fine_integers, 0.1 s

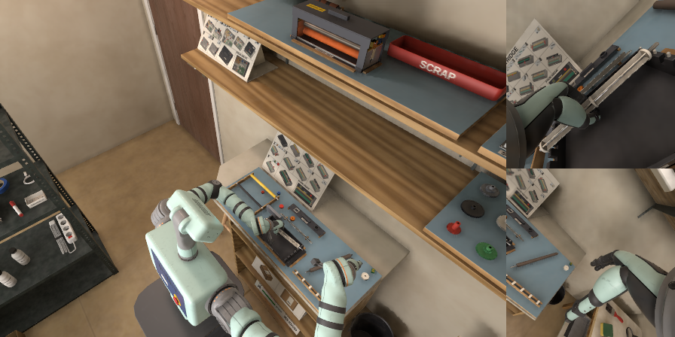R 402 -392 385, 0 0 -100, 100 0 0, 81, tips 13 -10 103, 18 89 104, 3 90 105. L 490 13 37, 11 -6 -99, -99 -6 -11, 0, tips 14 -35 104, 17 -44 106, 4 -40 103. Base. Camera -93 -564 1418, 40 53 -74, 78 -63 -3
40224,-39186,38517,-22184,-22166,15,8060,1260,-1037,10329,1784,8899,10428,339,8962,10528,49006,1328,3685,-22607,21267,-1856,0,1432,-3516,10353,1680,-4449,10559,379,-3963,10344,0,0,0

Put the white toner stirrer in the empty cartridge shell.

40227,-39190,38516,-22185,-22167,17,8060,1258,-1031,10331,1785,8896,10429,337,8960,10529,49006,1330,3698,-22605,21266,-1856,0,1432,-3316,10353,1722,-4580,10551,379,-4263,10344,4,-8,1
